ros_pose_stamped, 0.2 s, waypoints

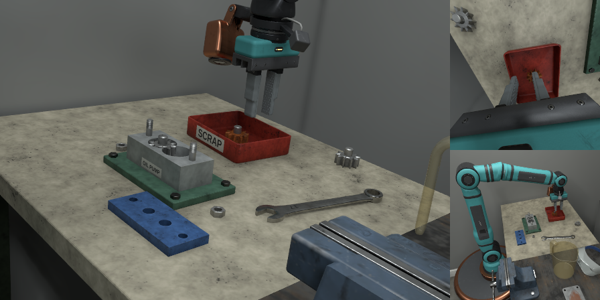R 599 57 73, 0 0 -100, -100 0 0, 30. Camera -76 -586 339, 64 68 -35, 75 -65 11
pose: {position: {x: 0.5987, y: 0.0568, z: 0.0726}, orientation: {x: 0.707, y: -0.707, z: -0.002, w: 0.001}}
gripper: {position: 0.0301}

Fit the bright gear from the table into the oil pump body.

pose: {position: {x: 0.6466, y: -0.0066, z: 0.0746}, orientation: {x: 0.707, y: -0.707, z: -0.001, w: 0.002}}
